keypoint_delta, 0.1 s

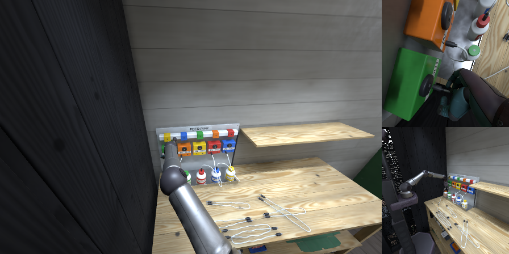R -203 692 747, -73 57 38, 64 77 8, 13, tips 17 27 106, 17 67 108, 6 43 76, -10 40 67, -21 39 60. Base. Camera 929, 0 47 88, 100 0 0

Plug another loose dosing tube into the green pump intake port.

R520486470497496499503503500t500500501i500500500m500500500r500500500l500500500 B500500500
